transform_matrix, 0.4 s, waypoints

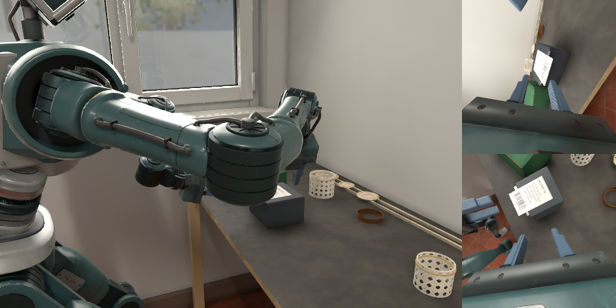R 473 -234 161, 18 42 -89, 91 -41 -1, 50. L 413 -93 116, 93 -17 -32, -32 6 -95, 40. Base. Camera -20 -832 454, 49 82 -29, 86 -52 -2
right matrix: 0.365 0.914 0.179 0.473 0.813 -0.406 0.417 -0.234 0.454 -0.006 -0.891 0.161; gripper: 0.050
left matrix: -0.181 -0.318 0.931 0.413 -0.984 0.064 -0.169 -0.093 -0.006 -0.946 -0.325 0.116; gripper: 0.040
base: 0.000 0.000 0.000

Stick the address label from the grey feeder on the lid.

right matrix: 0.365 0.914 0.179 0.474 0.813 -0.406 0.417 -0.234 0.454 -0.006 -0.891 0.160
left matrix: -0.189 -0.265 0.946 0.412 -0.982 0.055 -0.181 -0.096 -0.005 -0.963 -0.270 0.115
